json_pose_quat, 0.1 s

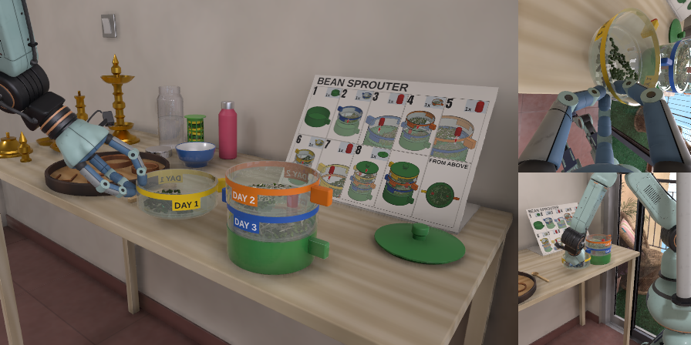R 430 57 83, 32 -60 -73, -59 -73 34, 8, tips 0 -7 146, 18 10 147, -7 4 146. Base. Camera -176 -416 341, 90 33 -30, 35 -94 2
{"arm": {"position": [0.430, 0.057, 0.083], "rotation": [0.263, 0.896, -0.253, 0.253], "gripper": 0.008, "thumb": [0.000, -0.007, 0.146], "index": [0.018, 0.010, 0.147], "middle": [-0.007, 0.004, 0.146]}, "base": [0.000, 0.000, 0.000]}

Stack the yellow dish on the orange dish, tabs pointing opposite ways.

{"arm": {"position": [0.428, 0.041, 0.131], "rotation": [0.252, 0.909, -0.200, 0.267], "gripper": 0.000, "thumb": [0.000, -0.003, 0.144], "index": [0.011, 0.005, 0.143], "middle": [-0.002, 0.002, 0.144]}}
